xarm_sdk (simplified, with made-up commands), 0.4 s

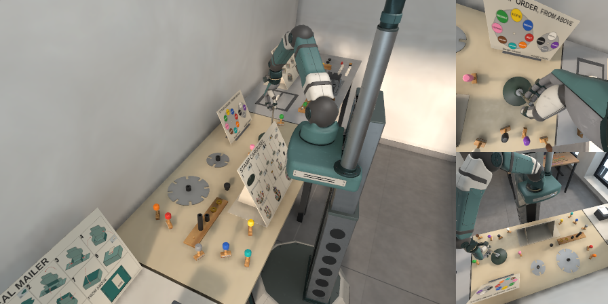R 315 -465 218, -44 41 -80, 58 -54 -60, 21, tips 15 29 125, 24 65 126, 6 65 125. Base. Camera 59 1140 1139, 24 -76 -61, -95 -31 1
arm.set_servo_cartesian([315.0, -464.7, 217.5, -143.0, 0.0, 47.1])
arm.set_gripper_position(185)
arm.move_thumb(15.3, 28.9, 124.6)
arm.move_index(23.8, 64.6, 125.7)
arm.move_middle(6.4, 65.2, 125.4)
base.move(0.0, 0.0, 0.0)

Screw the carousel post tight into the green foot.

arm.set_servo_cartesian([314.8, -464.1, 218.3, -143.0, 0.0, 103.1])
arm.set_gripper_position(189)
arm.move_thumb(15.3, 29.0, 124.6)
arm.move_index(24.2, 64.9, 125.7)
arm.move_middle(6.4, 64.6, 125.7)
